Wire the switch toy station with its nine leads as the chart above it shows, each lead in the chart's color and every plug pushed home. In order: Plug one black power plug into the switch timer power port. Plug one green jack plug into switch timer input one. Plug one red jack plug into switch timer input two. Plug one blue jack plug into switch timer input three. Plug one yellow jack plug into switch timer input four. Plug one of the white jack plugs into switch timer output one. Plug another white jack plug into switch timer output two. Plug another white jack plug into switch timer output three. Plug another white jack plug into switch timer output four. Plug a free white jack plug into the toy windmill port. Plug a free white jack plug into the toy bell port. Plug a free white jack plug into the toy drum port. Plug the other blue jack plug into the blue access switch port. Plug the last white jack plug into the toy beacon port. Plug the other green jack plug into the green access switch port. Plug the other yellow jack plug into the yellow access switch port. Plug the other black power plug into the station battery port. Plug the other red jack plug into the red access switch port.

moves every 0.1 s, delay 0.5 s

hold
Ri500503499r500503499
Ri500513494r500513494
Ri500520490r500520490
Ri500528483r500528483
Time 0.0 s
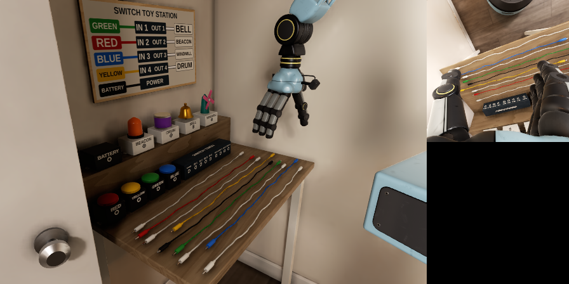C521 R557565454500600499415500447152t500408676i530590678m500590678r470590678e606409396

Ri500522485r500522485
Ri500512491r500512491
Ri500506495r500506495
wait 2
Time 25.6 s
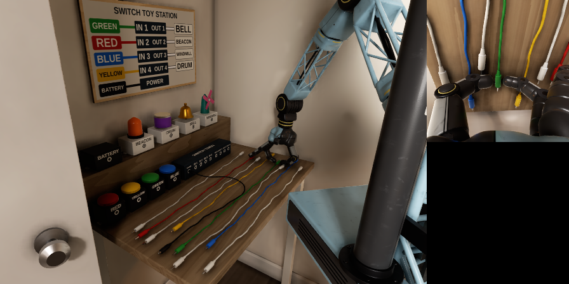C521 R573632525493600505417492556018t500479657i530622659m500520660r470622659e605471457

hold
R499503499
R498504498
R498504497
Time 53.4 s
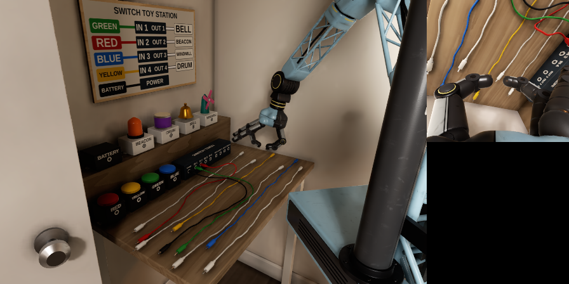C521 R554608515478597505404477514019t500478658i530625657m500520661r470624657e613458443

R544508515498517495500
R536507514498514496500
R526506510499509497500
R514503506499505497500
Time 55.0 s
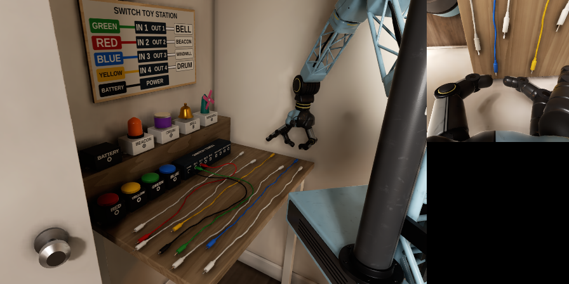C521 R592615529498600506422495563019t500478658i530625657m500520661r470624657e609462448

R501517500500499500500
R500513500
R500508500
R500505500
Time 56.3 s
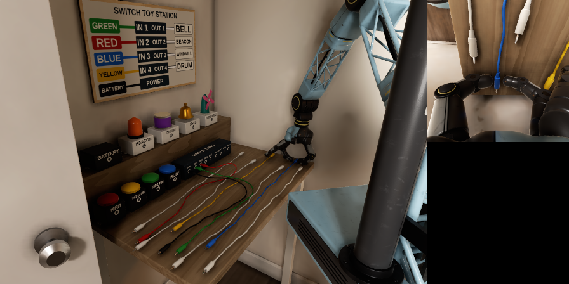C521 R593632529498600506417495556017t500479658i530625657m500519660r470624657e610470457

Rt500504500m500495500
Rt500504498i500499501m500493496r500499501
R501499500t500513491i500495505m500478485r500494505
R501498500t500521484i500493506m500467472r500493506
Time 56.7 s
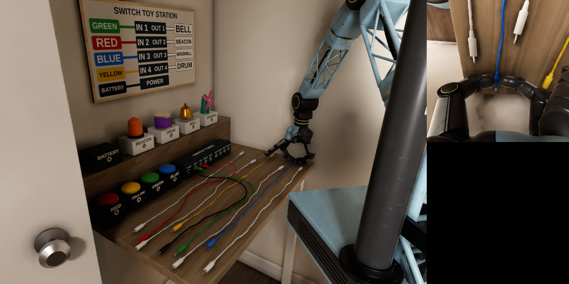C521 R592631529498600506417495556007t500483658i530625657m500513660r470624657e610470456

R500494499t500523482i500492507m500465469r500492506
R500489499500499501500t500525481i500491507m500463469r500492506
R500481500501495502500i500493505r500492506
R500473500502488504500t500526480i500494504r500492505
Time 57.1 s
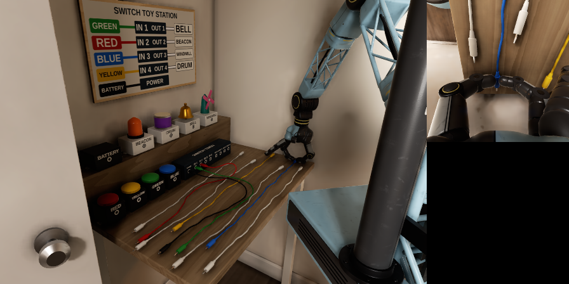C521 R592631529498600506417495556004t500484659i530625657m500512661r470624657e610470456

R497470498502483505500i500496503r500492505
R496472496502482506500i500495503r500492505
R493476494501481506500r500492505
R492479494501481507500i500498501r500492505
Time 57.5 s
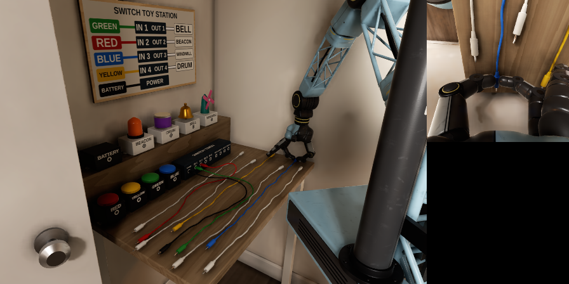C521 R592629529497600506417495555003t500484659i530615665m500511660r470615664e611468455

R490481493501481507500i500497501r500494503
R487484493500481507500e517498493
R480487492500481507500i500496502r500499500e508499496
R474491491499481507500t500526479i500494503r500498500e501500500
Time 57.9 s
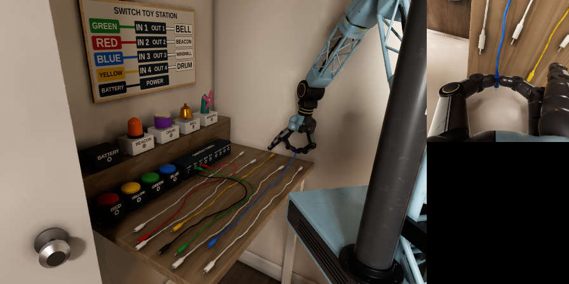C521 R591617528489599507407487534003t500484660i530607671m500511660r470604672e623462446

R469494488499481507500e500503504
R463497487498481507500
R457501486498481506500i500497501m500464470r500499501
R452504486498482506500
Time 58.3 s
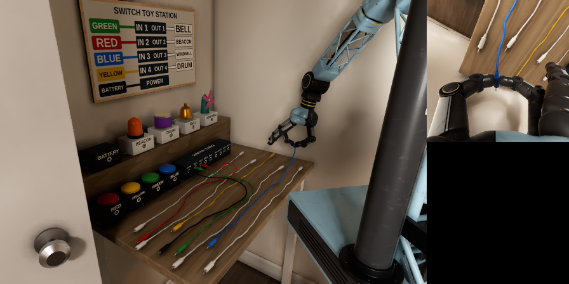C521 R586609525478598504403478507003t500484660i530603673m500511660r470597676e630461443

R448505485497482506500i500497501
R446506484497481507500
R445507484496481506500
R445507484496481506500
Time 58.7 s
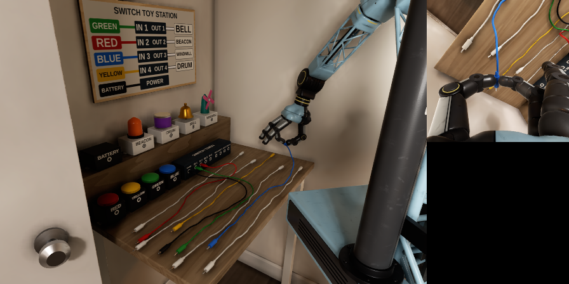C521 R574606520470595497406470484003t500484660i530598675m500511660r470595676e630462445

R444508484496482506500
R445508484496482506500
R445507484496482505500
R445508484496482504500
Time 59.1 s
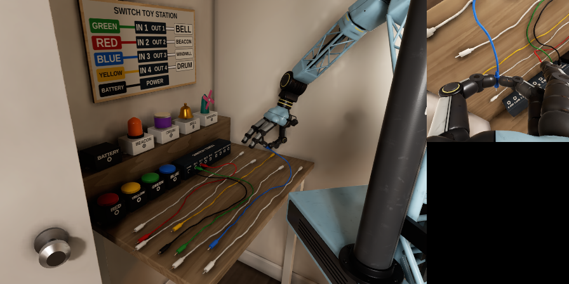C521 R551609513464592483418461459003t500484660i530595676m500511660r470595677e627471455

R450511488496484504500e467530524
R457516493496488503500e468531522
R467519499497492502500
R477521504
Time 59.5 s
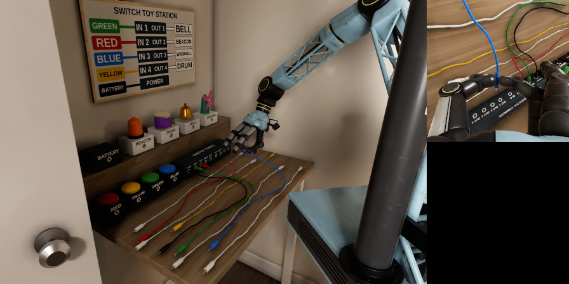C521 R531611507464588470432453444003t500484660i530594676m500511660r470595677e621479464

R486519507
R492514506
R495507503
hold
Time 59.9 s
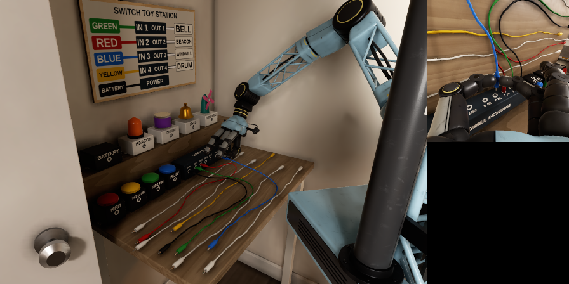C521 R511616502468584457449447433003t500484660i530594676m500511660r470595677e609491474

R500501500501500500500
R501500500
hold
hold
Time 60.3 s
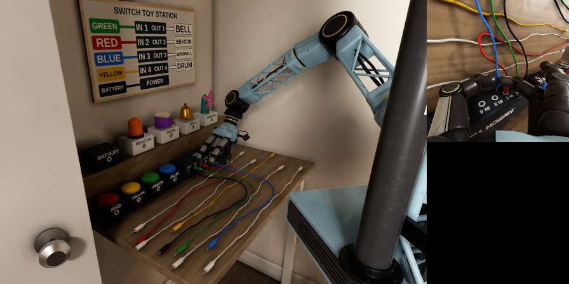C521 R504623504469584455452445432003t500484660i530594676m500511660r470595677e602500479

R499500501
R497500502
R495499504
R493499505
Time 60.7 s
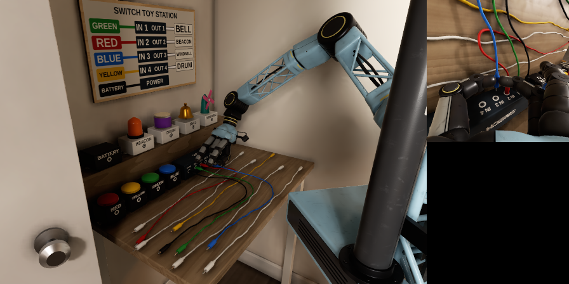C521 R503624504469584456452446432003t500484660i530594676m500511660r470595677e602500479

R492499506
R492500506
R493500505
R494500504
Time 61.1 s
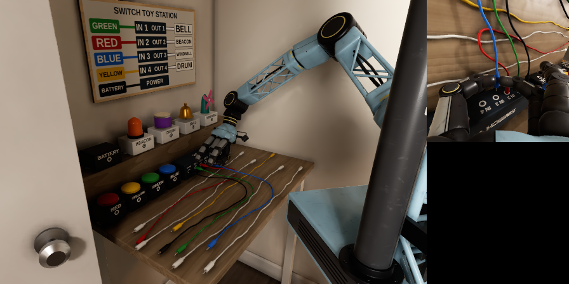C521 R503624505469584456451446432003t500484660i530594676m500511660r470595677e602500479

R494500504t500526478m500464471
hold
hold
hold
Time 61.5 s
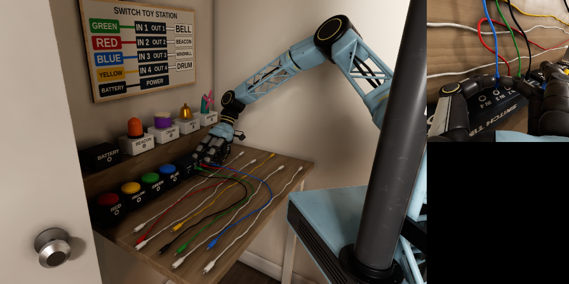C521 R500624507469584456451446432003t500484660i530594676m500511660r470595677e599502480

R496500502
R494499504
R492499505
R491500506
